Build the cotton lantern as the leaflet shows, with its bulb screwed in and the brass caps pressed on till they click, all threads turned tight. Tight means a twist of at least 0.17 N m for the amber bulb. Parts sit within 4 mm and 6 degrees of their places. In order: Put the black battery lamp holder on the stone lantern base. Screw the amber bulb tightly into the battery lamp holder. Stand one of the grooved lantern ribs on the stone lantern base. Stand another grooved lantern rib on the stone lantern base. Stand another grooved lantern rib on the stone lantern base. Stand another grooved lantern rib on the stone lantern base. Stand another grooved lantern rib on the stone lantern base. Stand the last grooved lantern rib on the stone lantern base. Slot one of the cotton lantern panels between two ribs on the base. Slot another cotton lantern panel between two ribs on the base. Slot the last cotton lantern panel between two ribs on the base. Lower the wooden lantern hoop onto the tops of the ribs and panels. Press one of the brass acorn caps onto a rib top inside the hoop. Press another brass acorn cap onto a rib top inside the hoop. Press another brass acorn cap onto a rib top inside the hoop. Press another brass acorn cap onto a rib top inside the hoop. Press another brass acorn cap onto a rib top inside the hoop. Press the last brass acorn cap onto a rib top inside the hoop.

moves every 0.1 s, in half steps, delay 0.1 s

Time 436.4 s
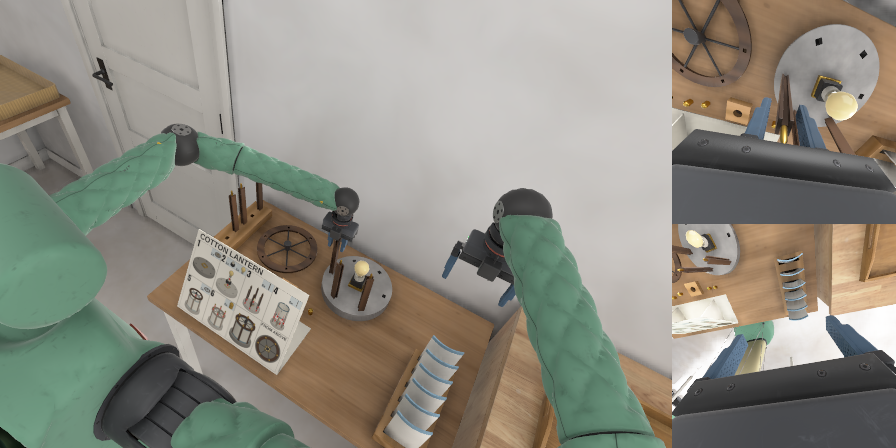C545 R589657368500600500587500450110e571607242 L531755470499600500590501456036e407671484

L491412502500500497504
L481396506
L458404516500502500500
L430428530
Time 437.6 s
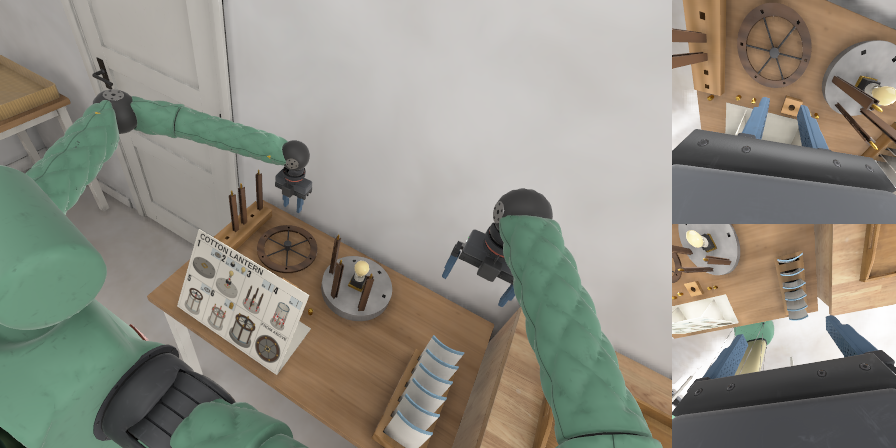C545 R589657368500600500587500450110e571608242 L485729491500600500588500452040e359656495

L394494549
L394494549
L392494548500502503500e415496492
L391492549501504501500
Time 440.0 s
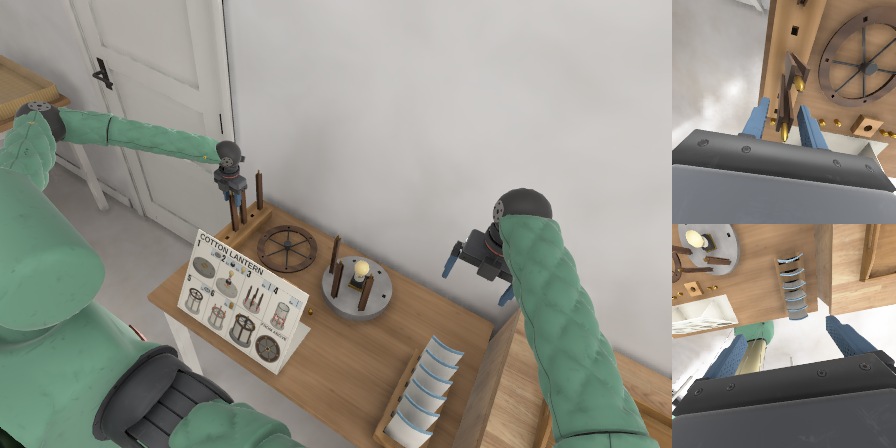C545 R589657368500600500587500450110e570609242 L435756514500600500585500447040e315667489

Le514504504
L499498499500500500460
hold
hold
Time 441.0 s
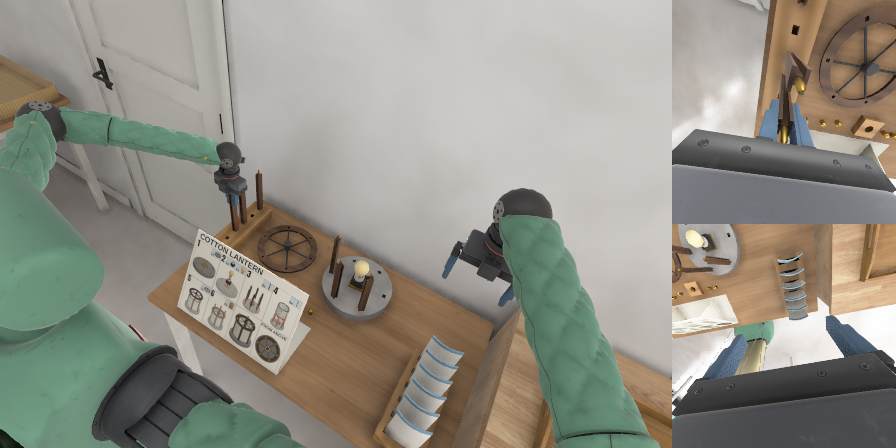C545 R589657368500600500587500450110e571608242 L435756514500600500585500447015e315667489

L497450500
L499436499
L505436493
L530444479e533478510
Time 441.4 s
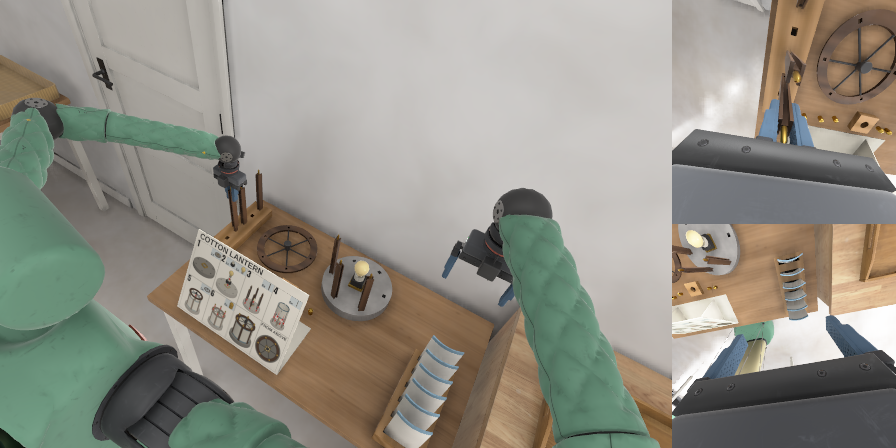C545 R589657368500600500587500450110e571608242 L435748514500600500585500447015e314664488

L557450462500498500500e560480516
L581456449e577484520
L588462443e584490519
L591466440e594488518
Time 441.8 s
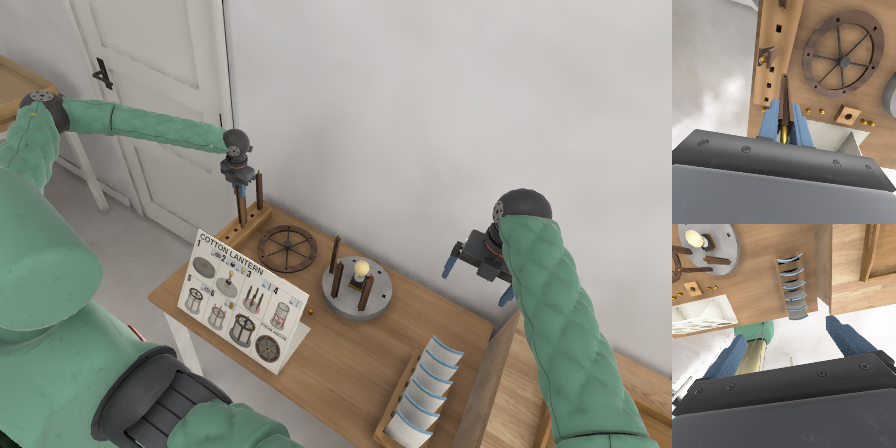C545 R589657368500600500586500450110e571609242 L446738508500600500585500448015e322660491

L588470440500498500500
L590470439
L590476439499498499500
L593474439500498497500
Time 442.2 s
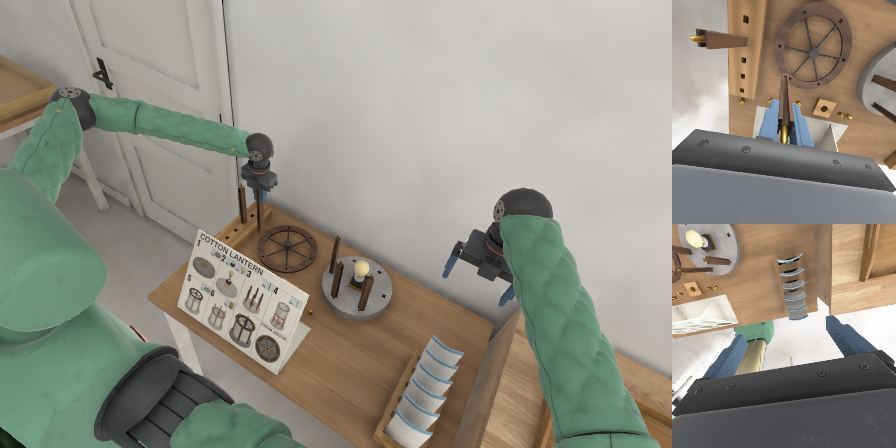C545 R589657368500600500587500450110e570608242 L465732496499600500586501449015e340657494

L593474442e609492502
L593474442500498500500
L594474440500498500500
L590478441
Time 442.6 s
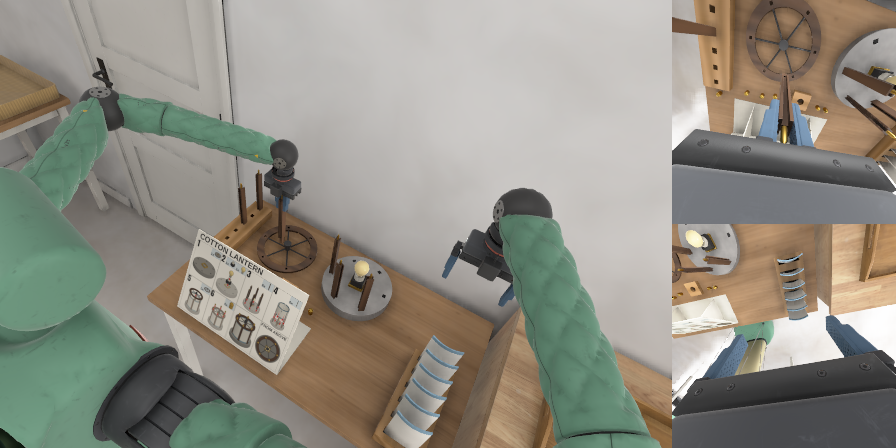C545 R589657368500600500587500450110e570608242 L488727482499600500587500450015e365654494

L593476442
L593474442501498499500
L593474442e615492475
L594474440499498499500e614492471
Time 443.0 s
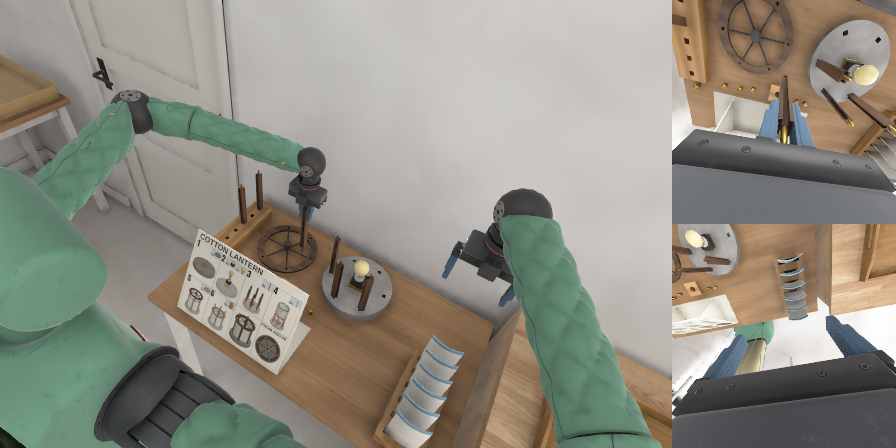C545 R589657368500600500587500450110e570608242 L505723472499600500587501451015e380654492

L590476441499498499500
L594476443
L596476452501498499500
L600474459
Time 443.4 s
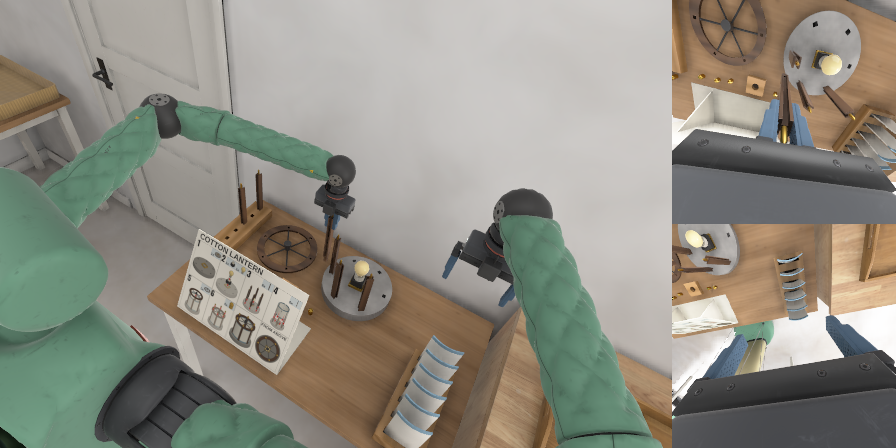C545 R590657368500600500587500450110e570608242 L525719460500600500588500452015e401651486

L603472465501498499500
L604474472
L606476472500498500500
L606488475
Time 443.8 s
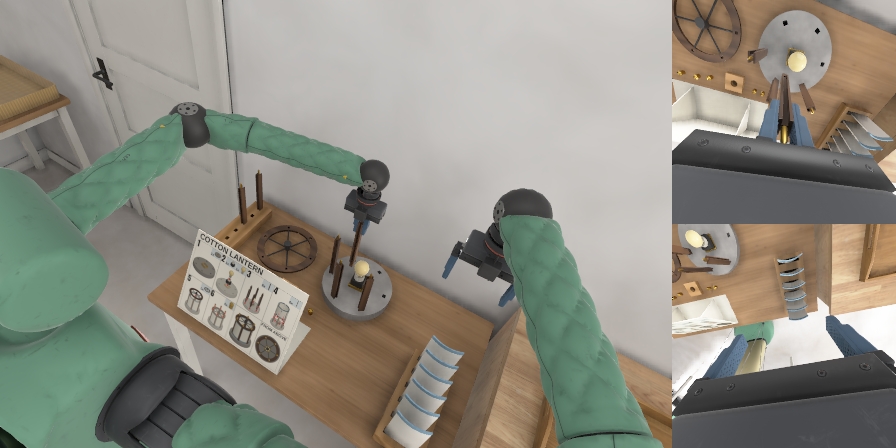C545 R589657368500600500586500450110e570607242 L550714453499600500588500453015e427650473

L603506478500498497500
L593536481
L579564486501498499500
L554588492501498499500
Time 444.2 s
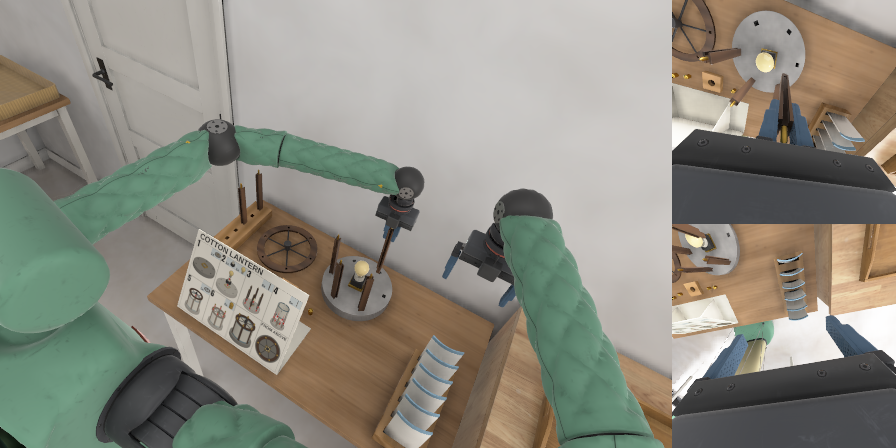C545 R590657368500600500587500450110e570607242 L571718448500600499589500454015e446655460

L533598495
L516598497500498497500
L504586499501498499500
L499566499
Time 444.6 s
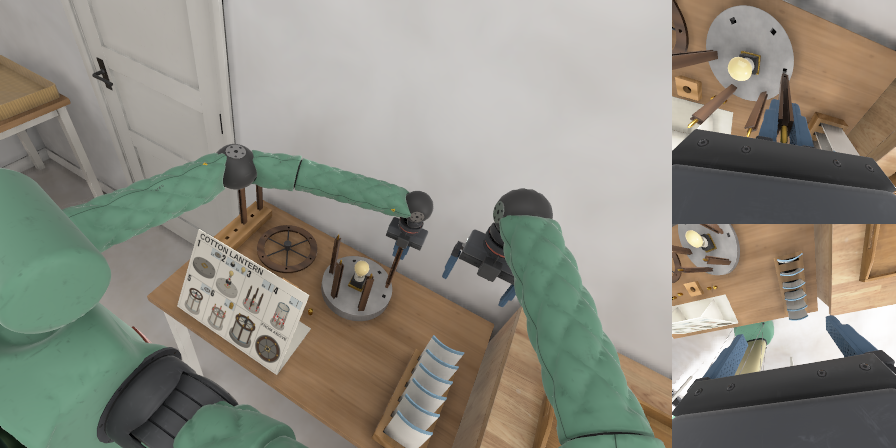C545 R589657368500600500587500450110e570607242 L578738447500600500590500456015e451666455

L497546500
L497522500
L496506498
hold
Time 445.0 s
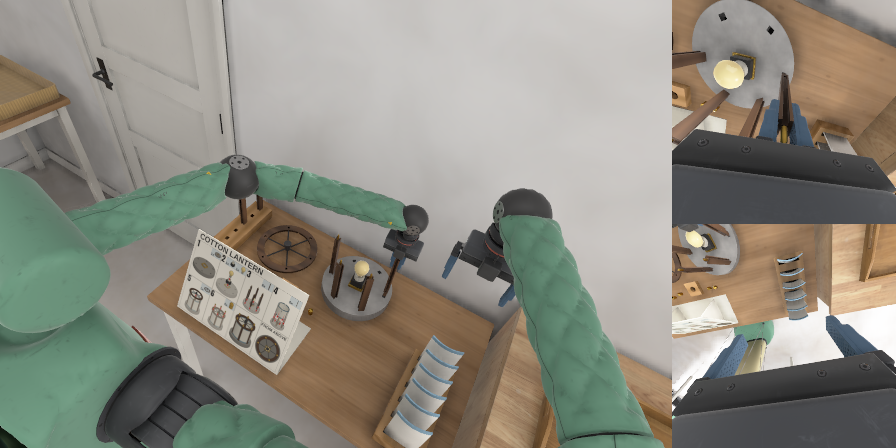C545 R589657368500600500586500450110e570607242 L578746447500600500590500456015e452670454

hold
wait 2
L494496500
hold
hold
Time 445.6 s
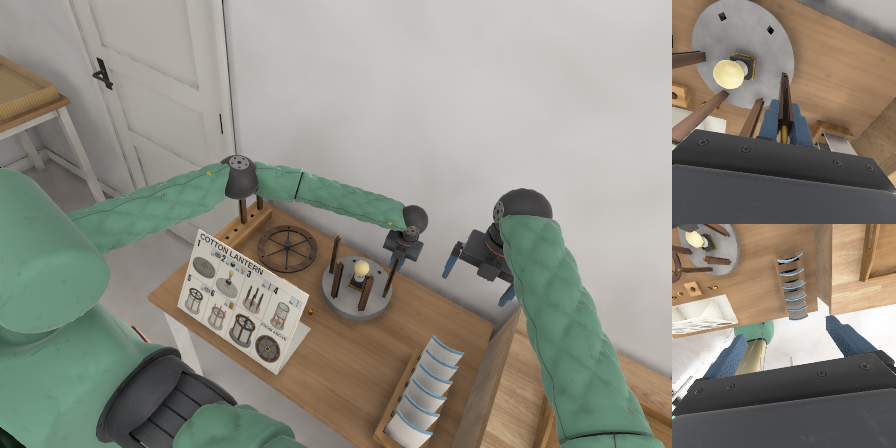C545 R589657368500600500587500450110e570607242 L578746447500600500590500456015e452670454

hold
L497498500
L496502501
L496506501
L496506501
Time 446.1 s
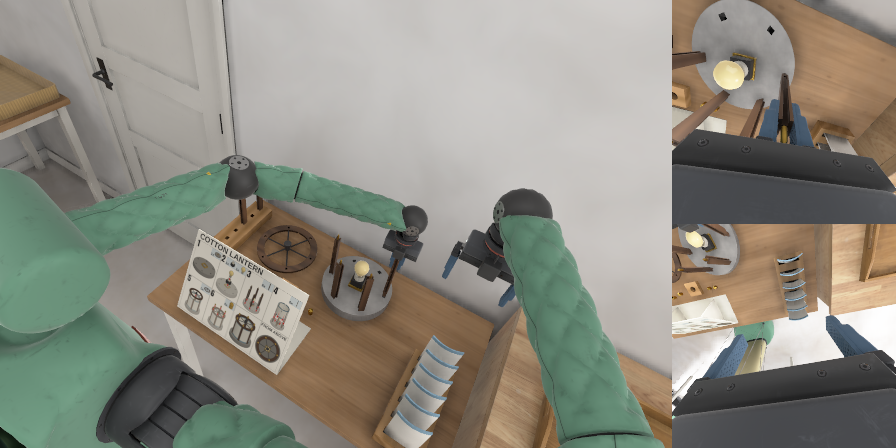C545 R589657368500600500587500450110e570607242 L578747447500600500590500456015e452670454

L497506500
L496506498
L497508497
L496514498
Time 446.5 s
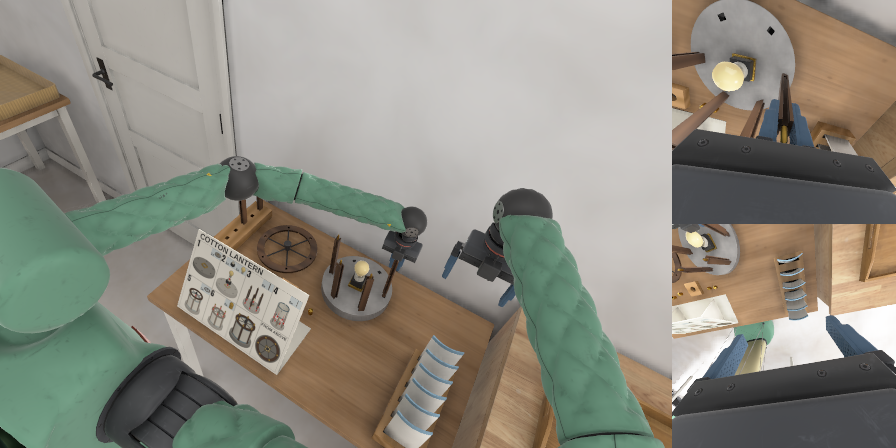C545 R589657368500600500587500450110e570607242 L578748447500600500590500456015e452671454

L497518500
L497498500
hold
hold
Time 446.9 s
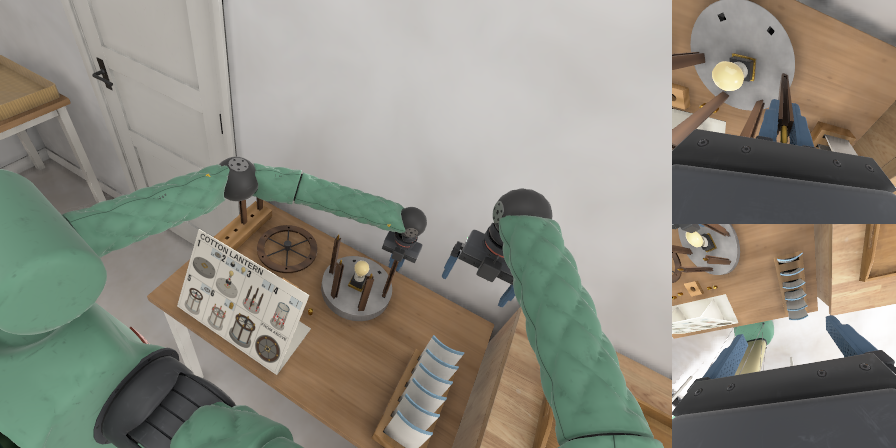C545 R590657368500600500587500450110e570607242 L578748448500600500590500456015e452671453

hold
hold
hold
L496490498
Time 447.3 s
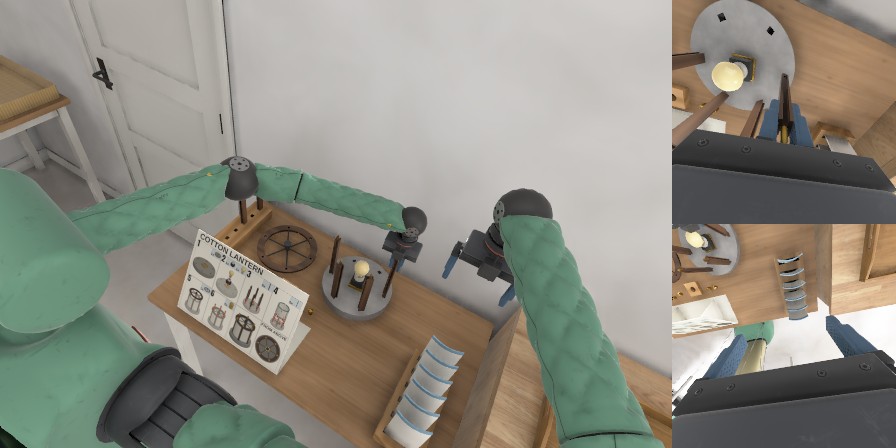C545 R589657368500600500586500450110e570607242 L578748447500600500590500456015e452671454

L496484498
L497484500
hold
L496494498
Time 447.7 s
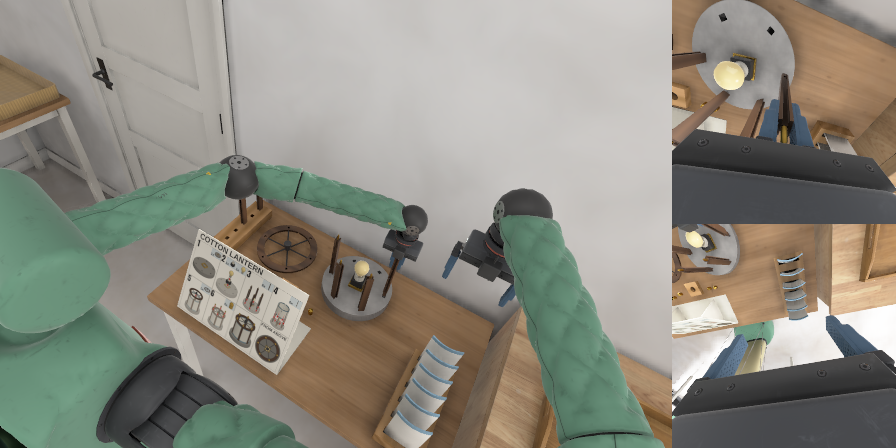C545 R590657368500600500586500450110e570607242 L578747447500600500590500456015e452670454

hold
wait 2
L497498500
L497502497
L497506497
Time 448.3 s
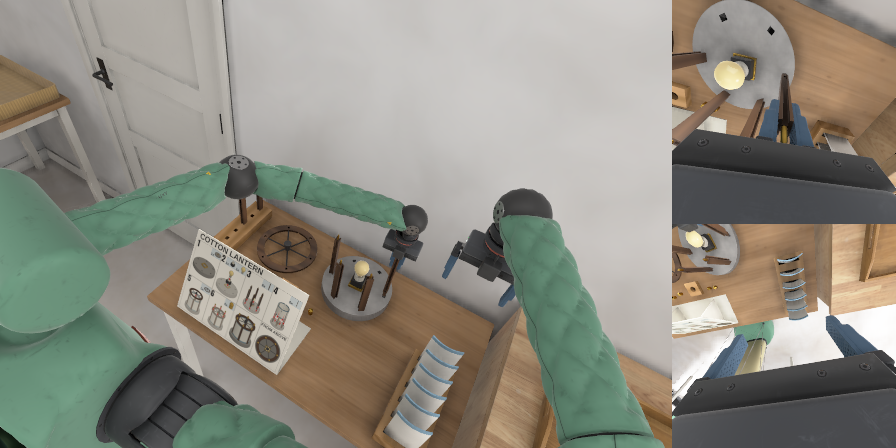C545 R589657368500600500587500450110e570607242 L578746447500600500590500456015e452670454

L497508497
L497508500
L496506498
L497508500
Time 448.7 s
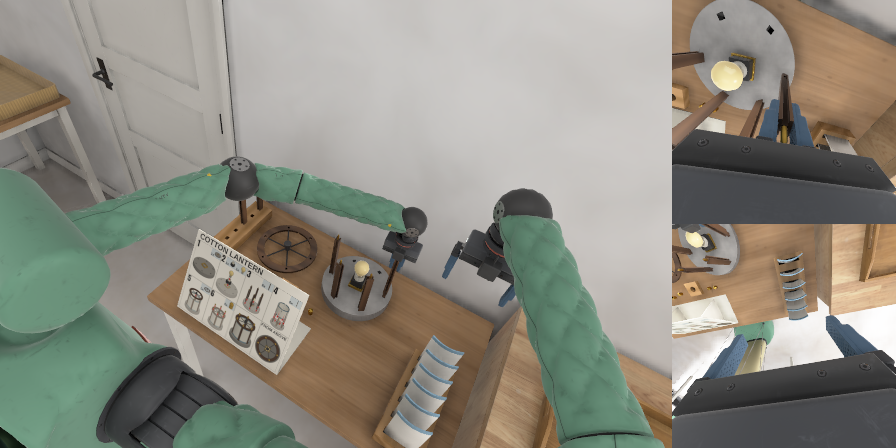C545 R589657368500600500586500450110e570607242 L578749447500600500590500456015e452672453

L497508500
L497508500
L496506498
L496506498
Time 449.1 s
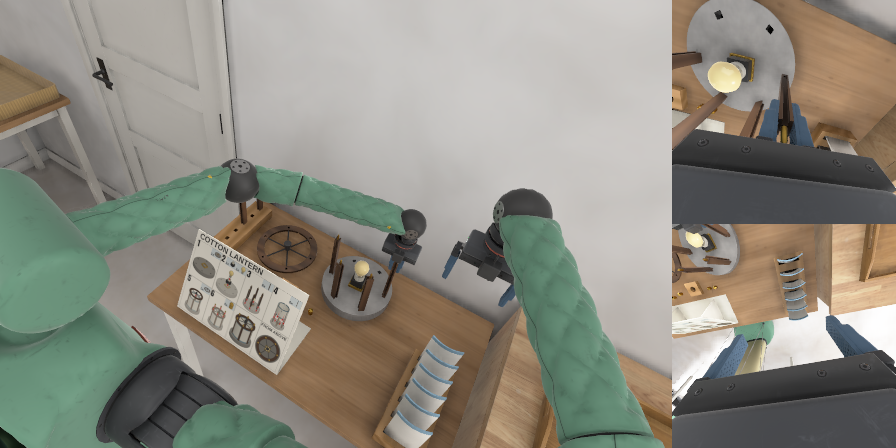C545 R589657368500600500587500450110e570607242 L578751447500600500590500456015e452673453

L497506500
L497506500
L497506500
L496506498
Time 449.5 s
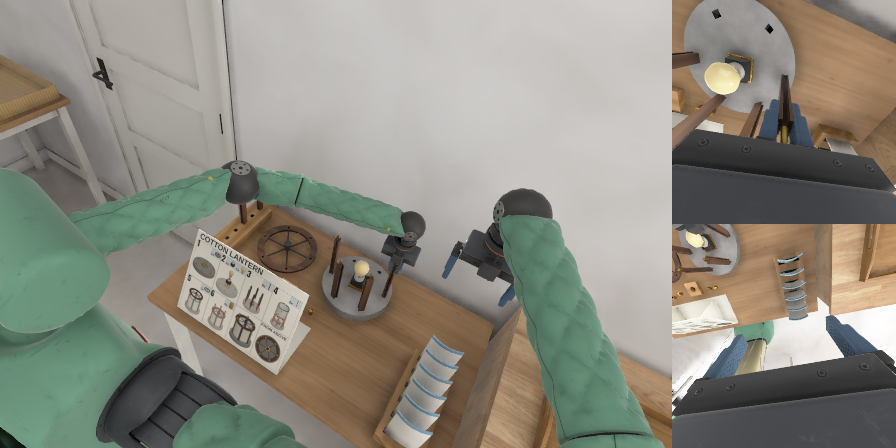C545 R589657368500600500587500450110e570607242 L578753447500600500590500456015e452674453

L496508498
L496506498
hold
hold
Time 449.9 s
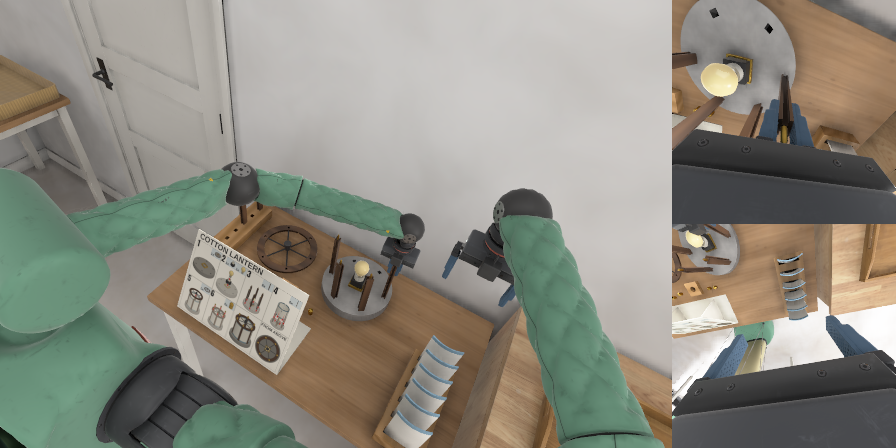C545 R589657368500600500587500450110e570607242 L578755447500600500590500456015e452675453

L497498500500500500521
hold
hold
L496498498
hold
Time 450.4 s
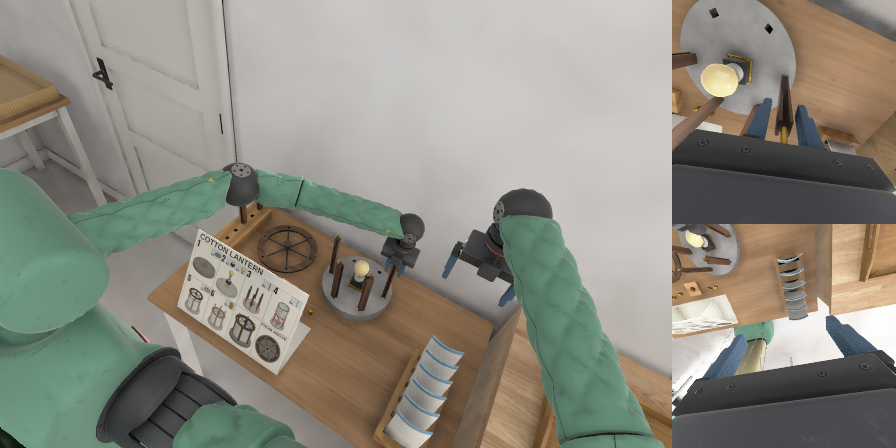C545 R590657368500600500587500450110e570607242 L578755447500600500590500456036e452675452

hold
R491514487500500500460 L496476498
R488544468500500500460 L496444498
R484568452500500500460 L494418500
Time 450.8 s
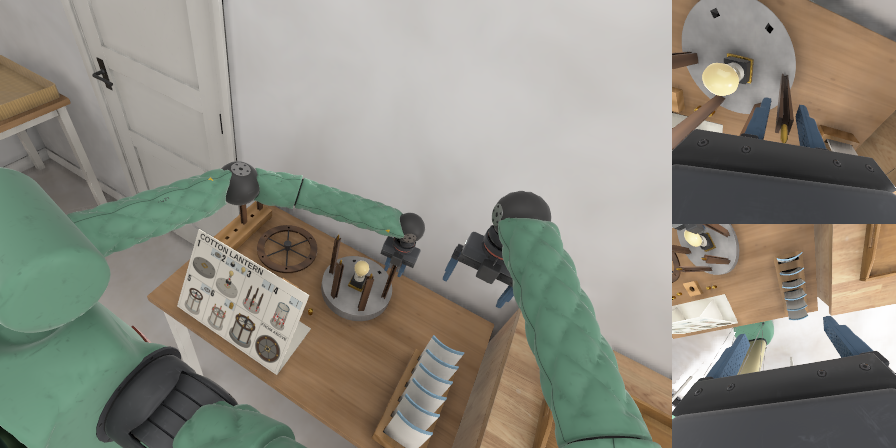C545 R589660366500600500586500450093e570608241 L578753447500600500590500456036e452675453

R484572450500500500460e512578462 L486412499
R483572451500500500470e499548466 L477418502
R480570454e488522465 L454430509
R479570452e481504466 L433450512
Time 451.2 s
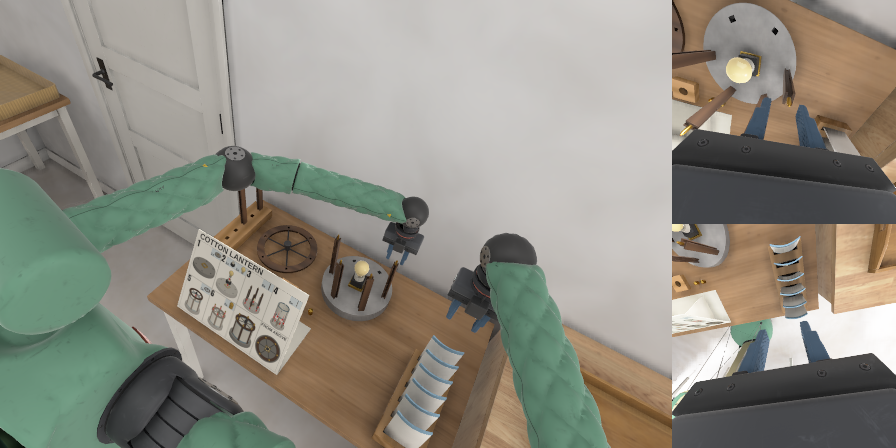C545 R587675356499600500587501450040e571623232 L575736447500600500590500456036e449665457

R479574452 L413464516
R477584451 L399476515
R472592453 L389486516
R459596469 L383492516
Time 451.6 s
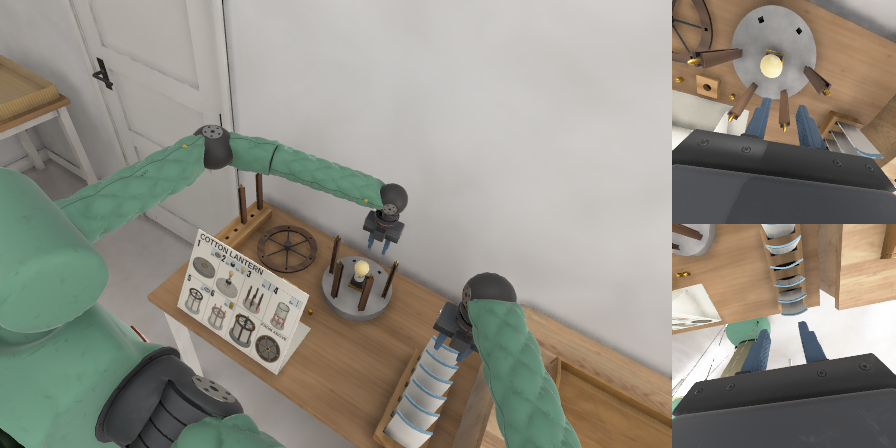C545 R582692347500600500587500450040e564619223 L557730451501600500590500456036e434659469

R445588498 L383492516
R430570536500502500500 L380492518
R428546561 L388494519
R443522562 L408496514
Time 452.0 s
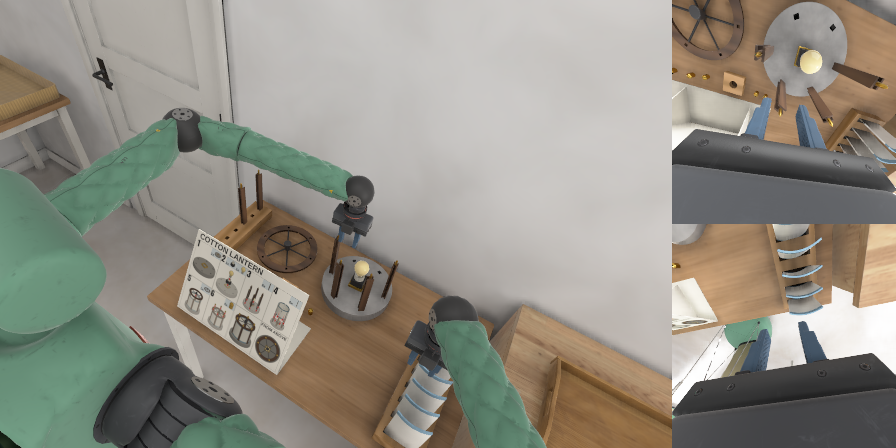C545 R571709349500600500586500449040e566622224 L534728454500600500590500456036e413657481

R457508551 L430494509
R465500542 L443492505
R464502540 L443492505
R465500539 L443494505
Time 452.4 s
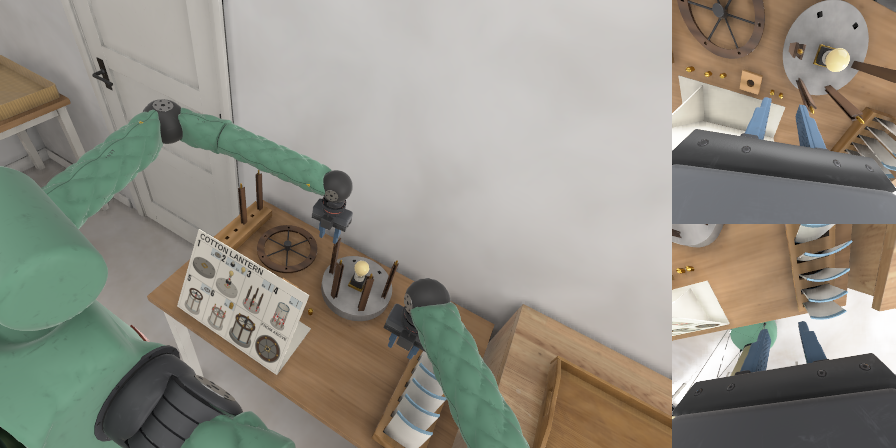C545 R563712360500600500586500449040e577644233 L520728456500600500590500456036e399655487

R465502542e534692574 L443496508
R466502543e525658582 L443496508
R463500546e521628586 L443494508
R456500553 L431492510
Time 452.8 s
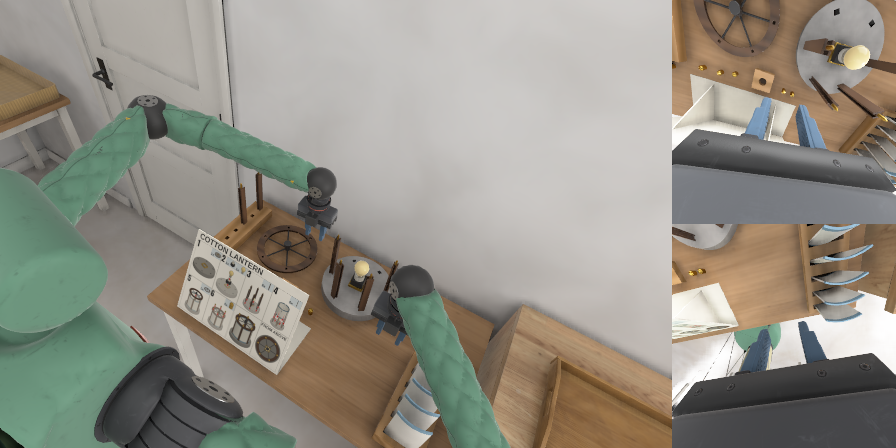C545 R555713370499600500586501449040e585682250 L507727458500600500590500456036e386654491

R448502565 L416492511
R440504577 L403492514e423492513
R433504587 L391490516
R431506591e497582653 L386490516
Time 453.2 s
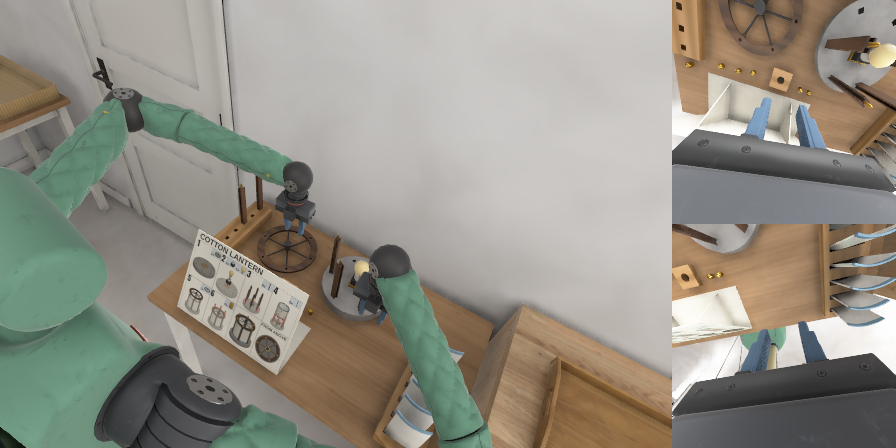C545 R545714383500600500586500449040e587700269 L492726460500600500590500456036e373653493

R429506592e499542643 L383490516
R428506594e507500631 L383490516
R428504594e510468622 L383490516
R430504592e510454617 L383490516
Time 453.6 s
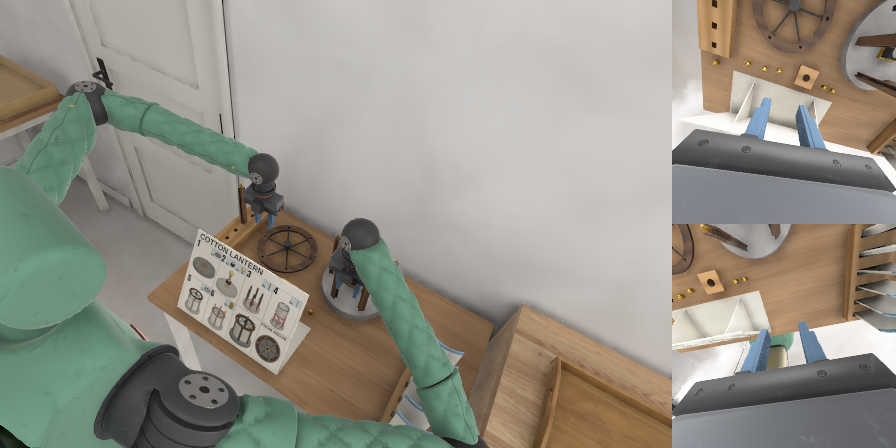C545 R531716402500600500586500449040e587710298 L468725464500600500590500456036e349652494

R430504592e504446619 L383490516
R428506594e502440616 L381490517
R431504594e495434617 L384488517
R431506594501502501500e490428616 L383490516
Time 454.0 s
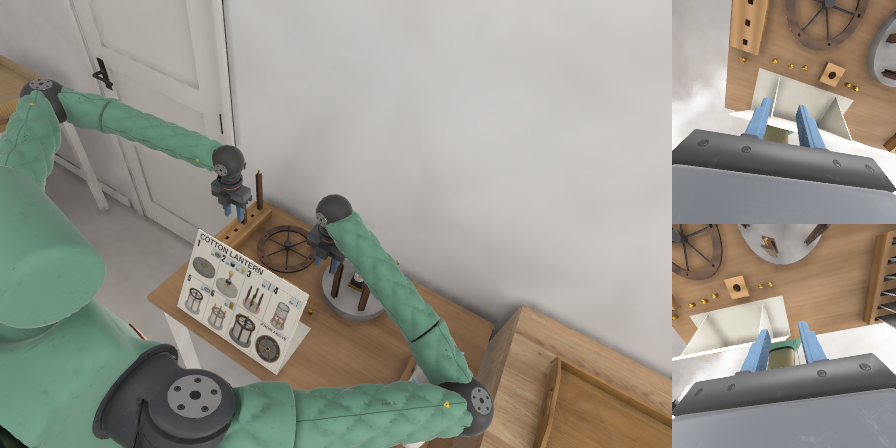C545 R517717422500600499586499449040e588698322 L444723468500600500590500456036e324651491

R429506595e482432618 L380492516
R431504591e469464613 L383490516
R429504592503500500500 L383488516
R431506591 L387490515
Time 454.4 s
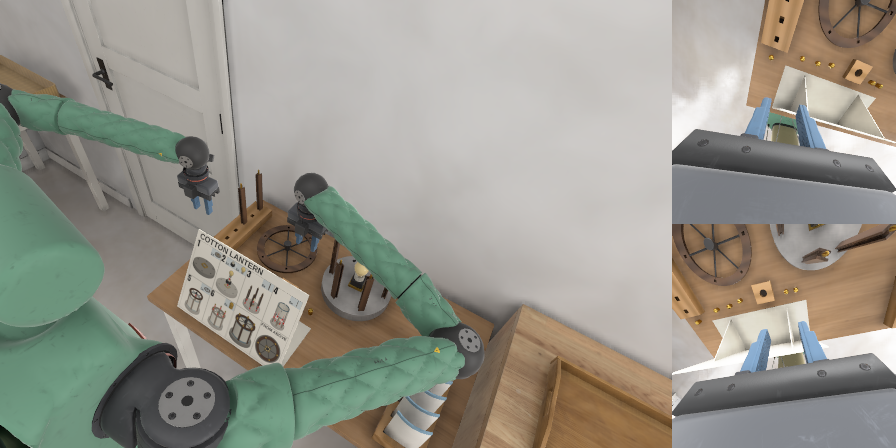C545 R500719444500600500586500448040e582686351 L417721472500600500590500456036e291653478

R432506592 L387490515
R434506594 L387490515
R432506592e434504604 L384490515
R432506592e430498602 L384490515
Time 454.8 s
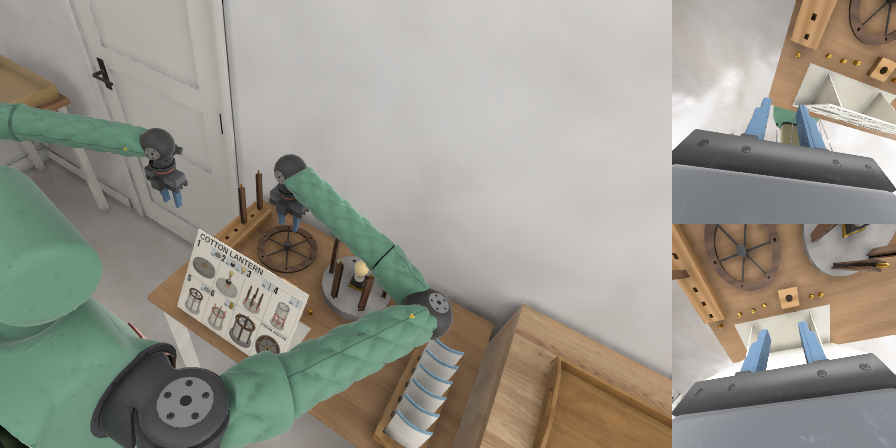C545 R488720461500600500586500448040e574688368 L396720475500600500590500456036e273656467

R432504592 L384488515
R432506592 L390492515
R435504590 L403502511
R434506591 L420512510
